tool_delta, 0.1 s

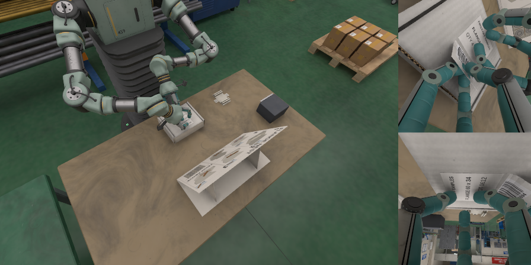R -39 770 542, 47 83 30, -19 -24 95, 28, tips 0 -22 146, 19 12 146, -19 11 146. L -90 773 600, 35 66 -66, 43 -74 -52, 0, tips 0 9 147, 6 -3 147, -6 -4 147. Base. Camera 846, 3 85 52, 100 -4 0

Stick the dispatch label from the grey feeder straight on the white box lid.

R502500502500500500501t500499500i501500500m500501501 L500500500500500500503t500502499i502499499m498499499 B500500500
